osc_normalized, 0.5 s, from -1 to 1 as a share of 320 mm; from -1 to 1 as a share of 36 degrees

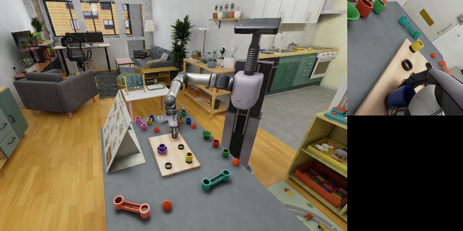R 467 -306 40, 0 1 -100, 77 64 1, 30, tips 12 15 104, 20 57 105, 5 59 104, -8 36 46. Base. Camera 1173 122 636, -74 -46 -49, -52 85 0

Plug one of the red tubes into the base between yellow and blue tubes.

[-0.017, 0.090, 0.099, 0.002, -0.003, 0.074, -0.30, 0.002, -0.026, 0.001, 0.001, 0.045, 0.001, 0.000, 0.038, 0.003, 0.000, -0.007, 0.024, 0.000, 0.000, 0.000]
